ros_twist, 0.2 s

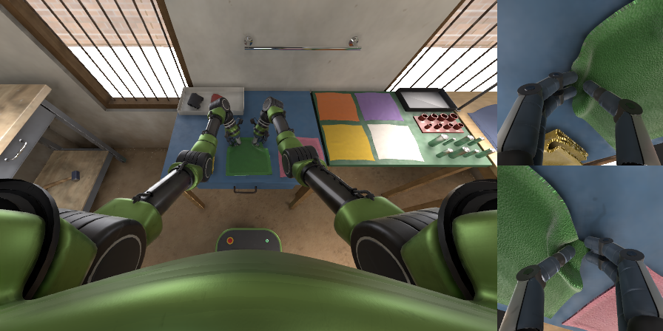R 650 -66 781, 2 -2 -100, 67 -74 3, 12, tips 0 -15 146, 12 14 146, -12 14 146. L 646 87 782, 2 3 -100, -64 -77 -3, 8, tips 0 13 145, 12 -12 146, -12 -12 146. Base. Head 0 63. Camera 99 0 1575, 45 0 -89, 0 -100 0

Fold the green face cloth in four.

right_twist: {linear: {x: 0.005, y: -0.002, z: 0.014}, angular: {x: 0.00, y: 0.00, z: 0.00}}
right_gripper: {position: 0.024}
right_thumb: {thumb_x: 0.000, thumb_y: -0.021, thumb_z: -0.001}
right_index: {index_x: 0.000, index_y: 0.007, index_z: -0.001}
right_middle: {middle_x: 0.000, middle_y: 0.000, middle_z: 0.000}
left_twist: {linear: {x: 0.004, y: 0.004, z: 0.015}, angular: {x: 0.00, y: 0.00, z: 0.00}}
left_gripper: {position: 0.019}
left_thumb: {thumb_x: 0.000, thumb_y: 0.012, thumb_z: -0.001}
left_index: {index_x: 0.000, index_y: -0.013, index_z: 0.000}
left_middle: {middle_x: 0.000, middle_y: -0.015, middle_z: -0.001}
cmd_vel: {linear: {x: 0.000, y: 0.000}, angular: {z: 0.00}}
head: {pan: 0.00, tilt: 0.00}
